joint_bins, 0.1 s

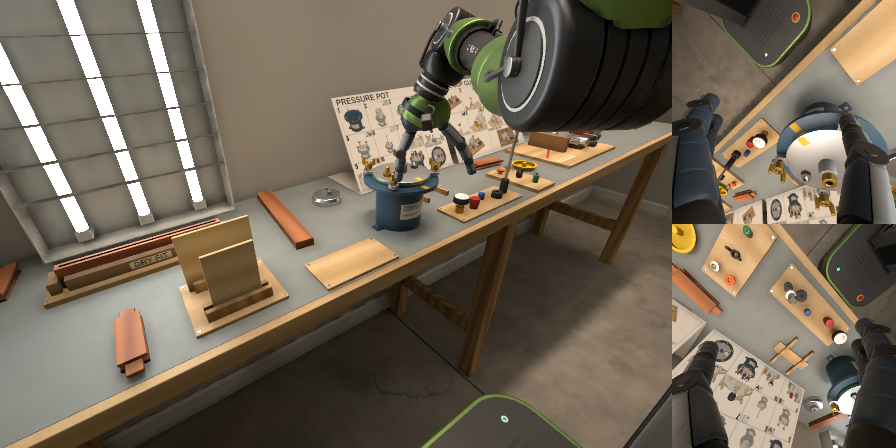R joints 11 -6 114 -20 -72 -149, 462 -335 242, 0 0 -100, -74 67 0, 126, tips 0 -80 142, 12 79 144, -12 79 144. L joints -36 -5 103 -27 -91 -107, 382 27 181, -16 -14 -98, 75 62 -21, 126, tips 0 70 148, 12 -74 147, -12 -74 147. Torso joints 835. Base. Camera -44 535 428, 73 -46 -50, -55 -83 -4

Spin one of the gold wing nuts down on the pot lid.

128 128 128 128 128 128 255 128 128 128 128 128 128 128 128 128 131 131 125 128 129 126 255 128 128 128 128 128 128 128 128 128 128 128 128 128
